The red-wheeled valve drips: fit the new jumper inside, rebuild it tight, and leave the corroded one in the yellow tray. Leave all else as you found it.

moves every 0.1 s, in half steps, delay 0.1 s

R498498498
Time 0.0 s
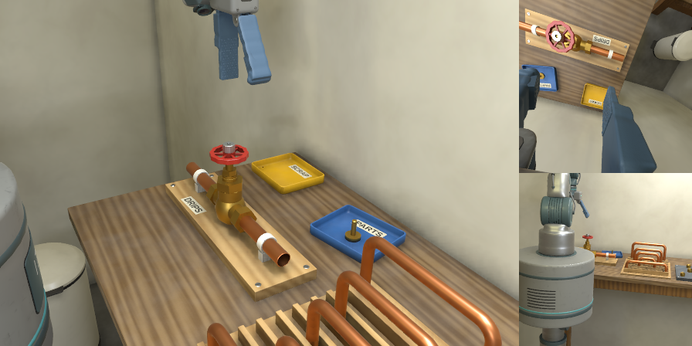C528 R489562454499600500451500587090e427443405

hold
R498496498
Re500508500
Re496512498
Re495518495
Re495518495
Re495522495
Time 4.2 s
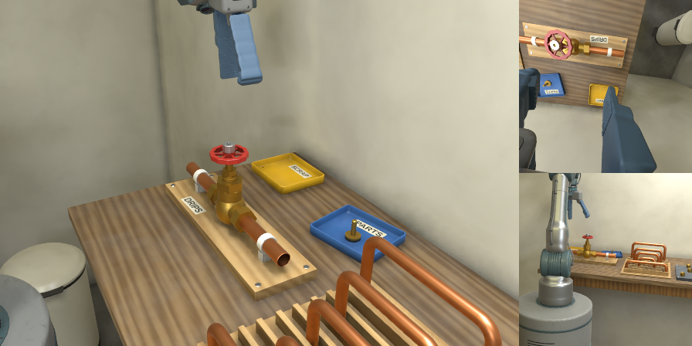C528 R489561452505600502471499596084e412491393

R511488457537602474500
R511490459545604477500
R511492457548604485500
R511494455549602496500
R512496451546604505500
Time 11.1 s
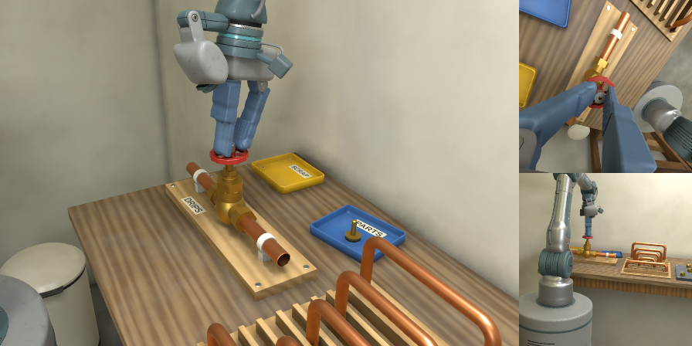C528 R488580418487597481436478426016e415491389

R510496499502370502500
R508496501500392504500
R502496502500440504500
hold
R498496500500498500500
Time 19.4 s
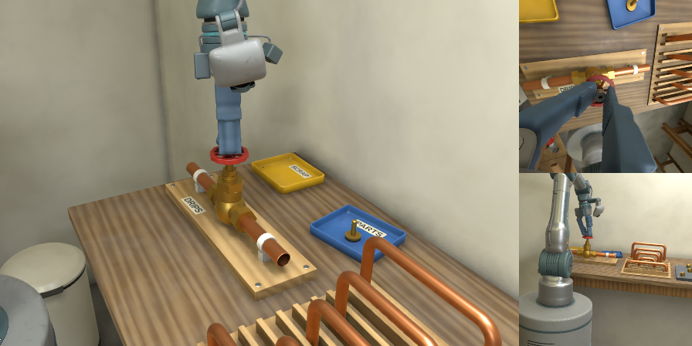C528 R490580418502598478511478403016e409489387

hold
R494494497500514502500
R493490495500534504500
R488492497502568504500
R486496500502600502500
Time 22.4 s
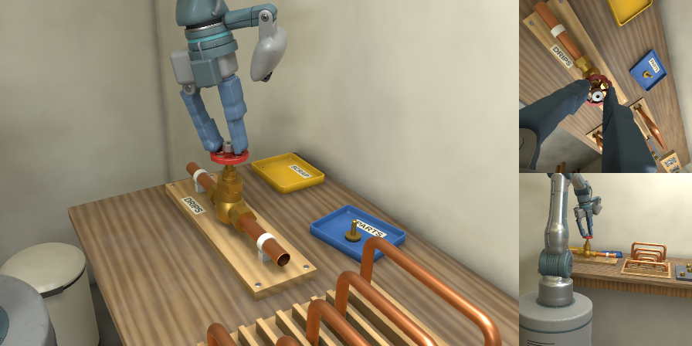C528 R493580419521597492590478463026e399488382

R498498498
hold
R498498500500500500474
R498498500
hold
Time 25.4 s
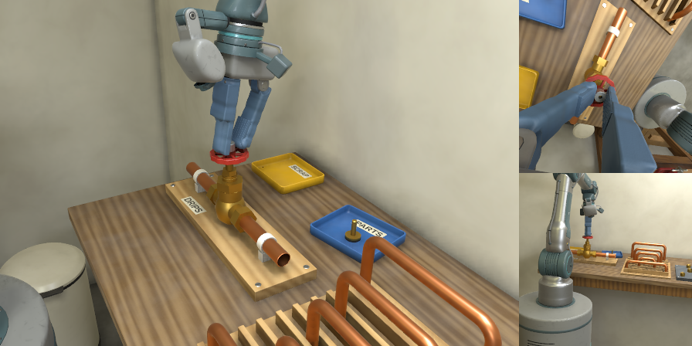C528 R488580418486597483431478431016e415491389

R513496495500374502500
R510496497500380504500
R508496499500420502500
hold
R500498498500494500500
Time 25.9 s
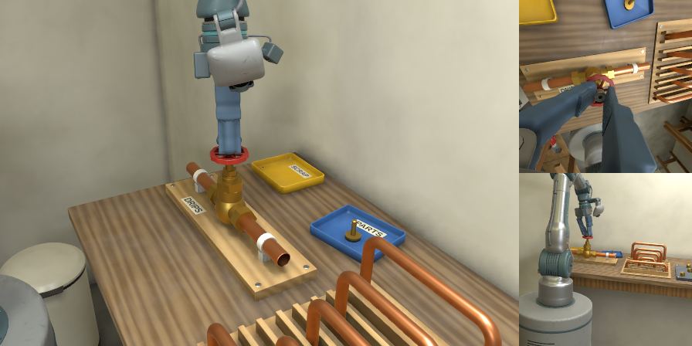C528 R490580418503598478510478403016e409490387

hold
hold
R500496498500500500510
hold
hold
R498498500
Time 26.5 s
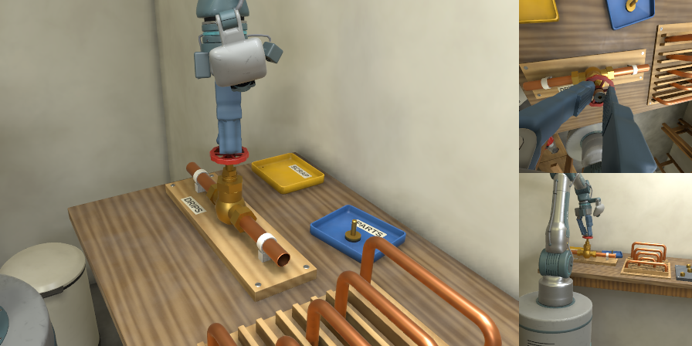C528 R490579418503598478511478403026e409489387

R496496500500510502500
R493494495500530504500
R489492495502560504500
R486494498502594502500
R485496504502618500500
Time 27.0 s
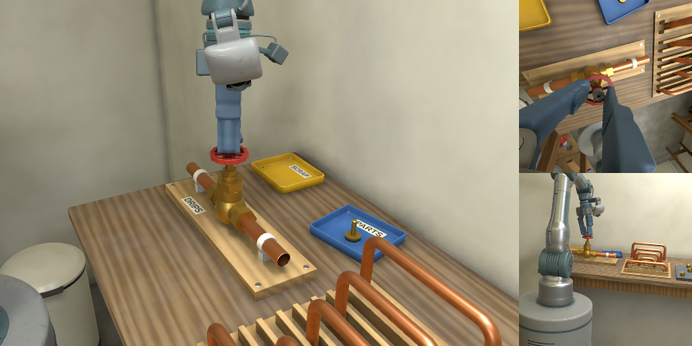C528 R489579417496598478492478403026e411490388

R487500509500628502500
R489498511502628502500
R491498511502628500500
R494498513500628500500
R496498514500628500500
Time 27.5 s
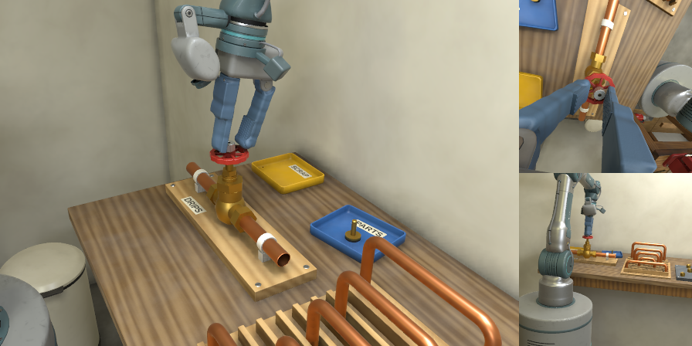C528 R487579419479598494411478460026e415491387

R502498514502628500500
R503496512502628500500
R507496511502628500500
R509498509502628500500
R511498507502628500500
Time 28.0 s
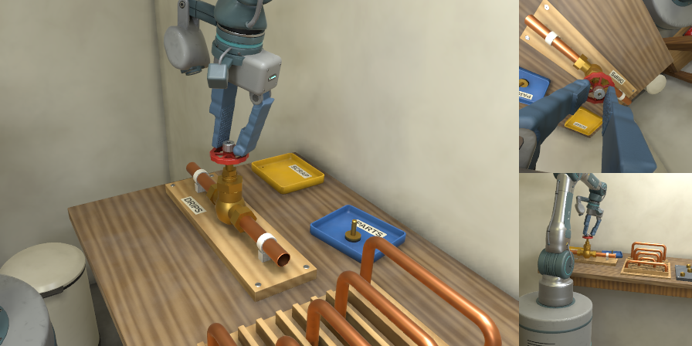C528 R488579423485597516425478563026e411489383

R512498503502628500500
R514498500502626500500
R512496497500624500500
R511496495500622500500
R509498493500620498500
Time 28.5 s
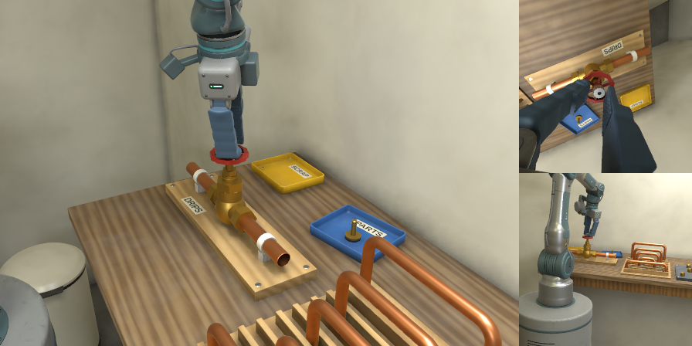C528 R491579423507597521522478595026e400488380

R507498489502618498500
R505498489502616500500
R504496486502616500500
R502496486502620500500
R497498488502618498500
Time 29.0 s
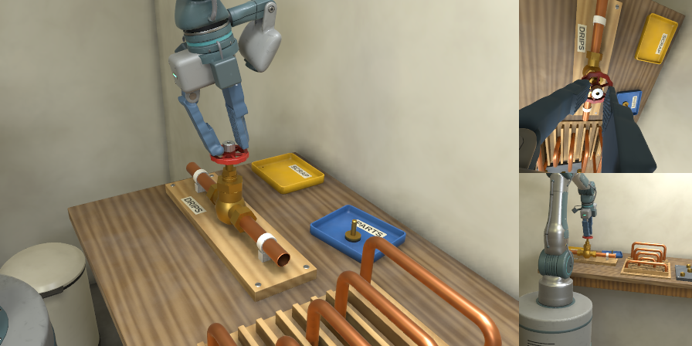C528 R493579421521598505593478530026e397487380

R495502491502598498500
R493504495502572498500
R492502497502540500500
R496500498502516500500
hold
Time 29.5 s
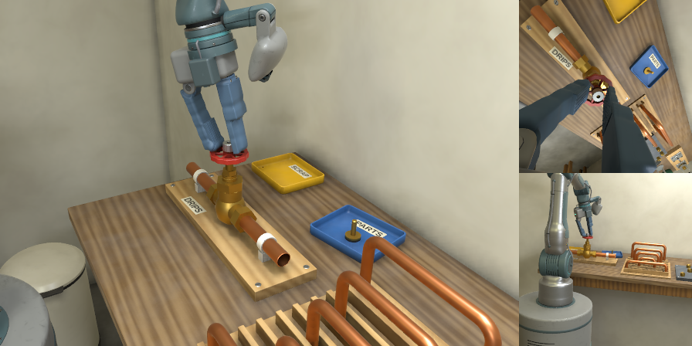C528 R493579419521597491589477460026e399488382

hold
hold
R498498500500500500474
hold
hold
hold
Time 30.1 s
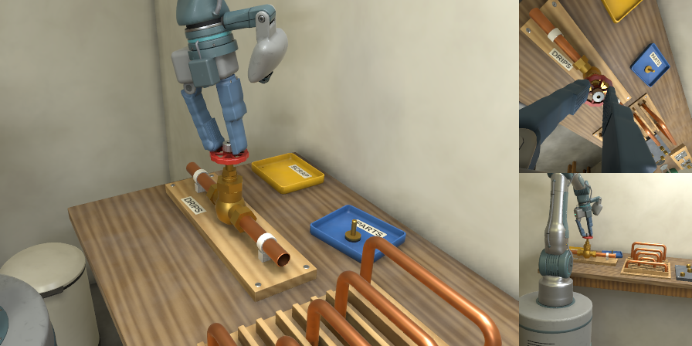C528 R493580419520597491588478458025e400488382

hold
hold
R502496498500480498500
R502496504502438498500
R501496508504402498500
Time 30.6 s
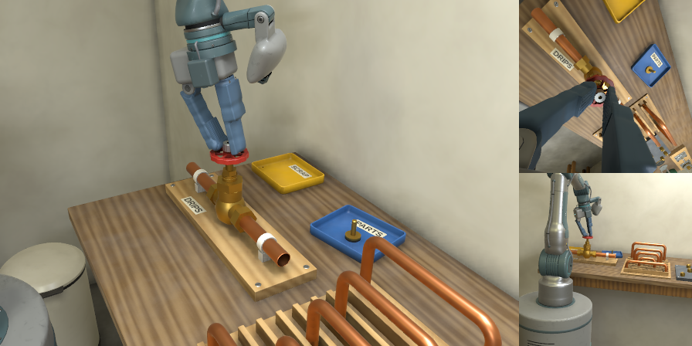C528 R492580420520598491590478462016e399488382

R501496510504386498500
R499496508500384498500
R497496508500384498500
R495496507498384498500
R493496505500380498500
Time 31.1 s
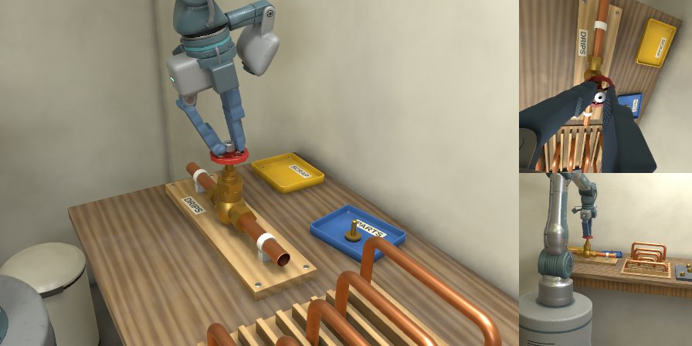C528 R492580422518598513585478548016e396487379

R492496503500376498500
R492496501500372498500
R490496499498372498500
R490496497500372498500
R491496495500372498500
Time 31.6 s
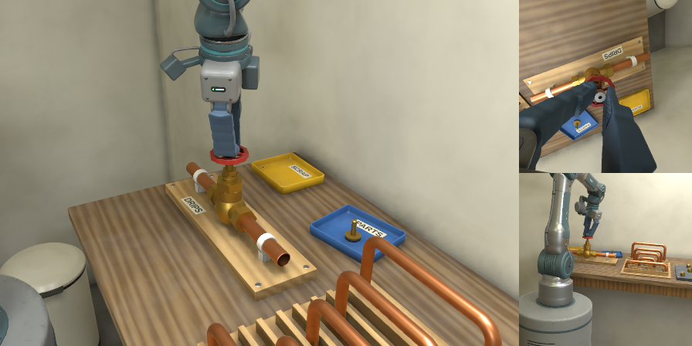C528 R489580423497597522500478597016e404488381

R493496493500372498500
R495496491500372498500
R497496490500372498500
R499496488500372498500
R501496488500372498500
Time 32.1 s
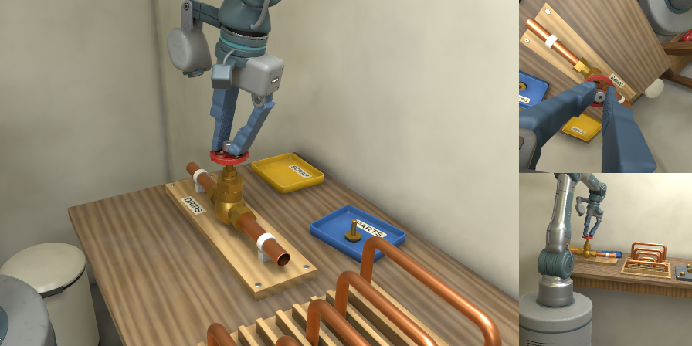C528 R487580421479597508413477544016e414491385

R503496488500372498500
R505496489500372500500
R509496489500372498500
R511496491500372498500
R511496493500374498500
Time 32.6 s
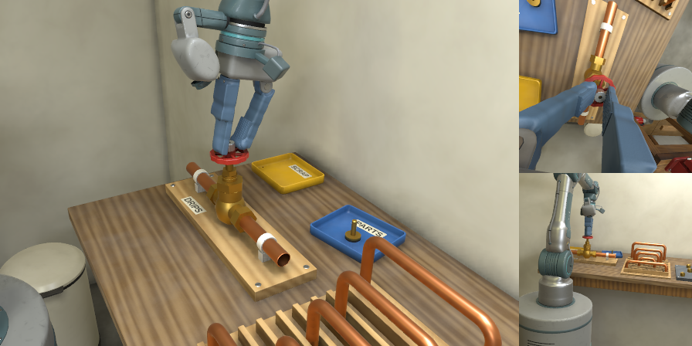C528 R488580419483597485421478442016e416491389

R513496495500374500500
R512496497500376502500
R508496499500412502500
R504496498498458502500
hold
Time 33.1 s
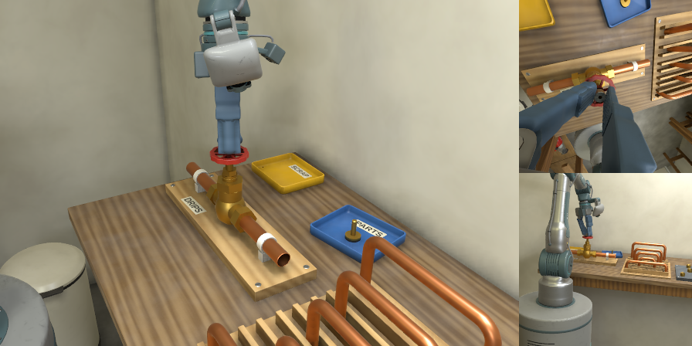C528 R490580418502598478507478403016e409490387

hold
R500496498500502500510
hold
hold
R500496498500500498500
hold
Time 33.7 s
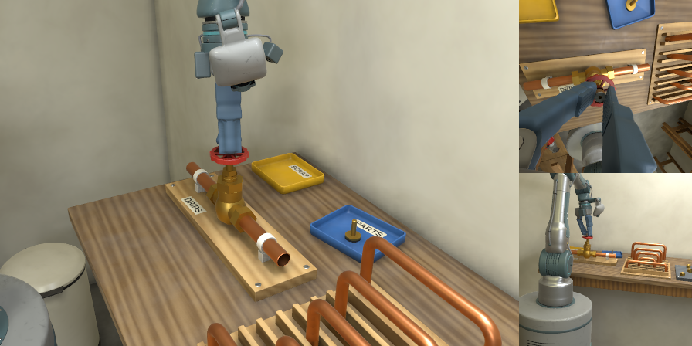C528 R490580418502597478511478403016e409490387

hold
R498498500500502500500
R494496497500516502500
R491492495502536504500
R488492497502570504500
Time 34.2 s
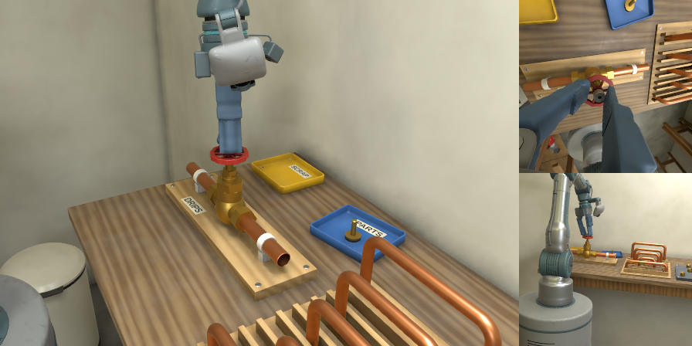C528 R490579418503597478510478403026e409490387

R486494500502602502500
R487498507500622502500
R487498509502628502500
R489498511502630502500
R491498511502628500500
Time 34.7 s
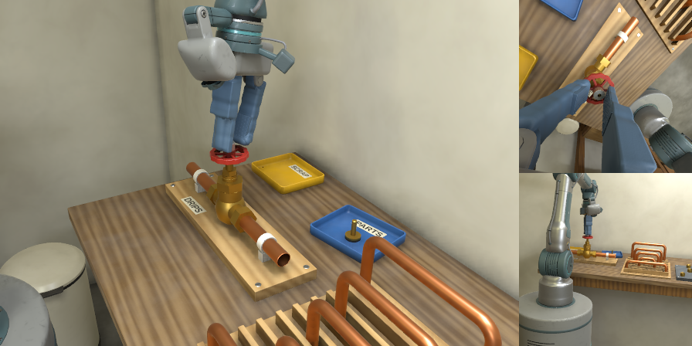C528 R488579418483598486432478430026e415491388

R494498513500628500500
R498498514500628500500
R502498514502628500500
R505498513502628500500
R507496511502628500500
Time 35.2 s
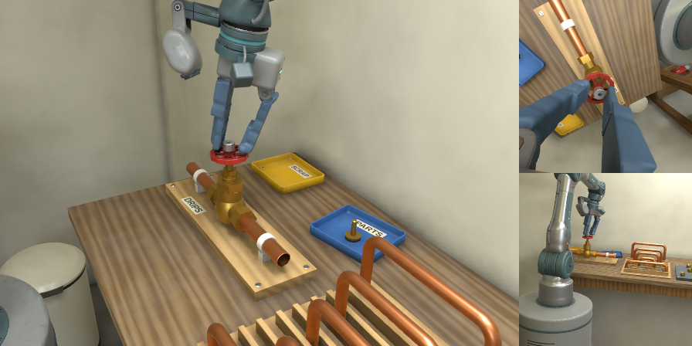C528 R487579422480598509407478530026e413490385

R511498509502628500500
R511498505502628500500
R512498501502628500500
R512496499502626500500
R512496497500624500500
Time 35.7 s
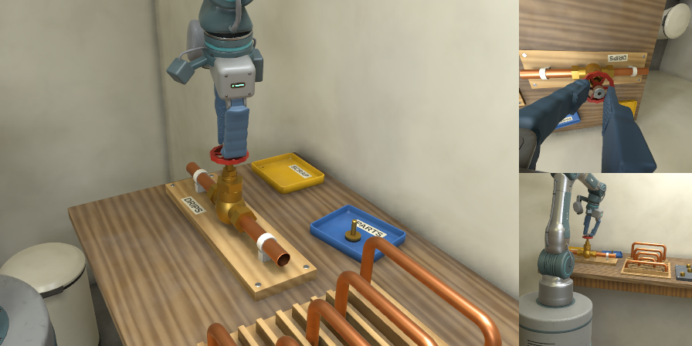C528 R490579424499597523487477597026e403488381

R511496493500620500500
R509498491500618498500
R507496489500618498500
R503498488502618500500
R503498488502618500500
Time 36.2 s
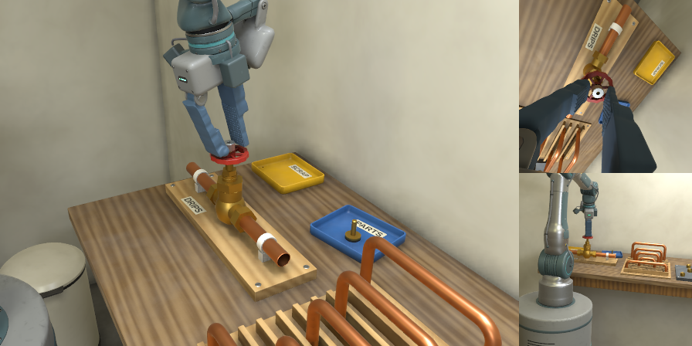C528 R493578422519597512577478560026e397487379

R500498486502620500500
R497498488504614498500
R493502491504590498500
R493504495502562498500
R494502497500532500500
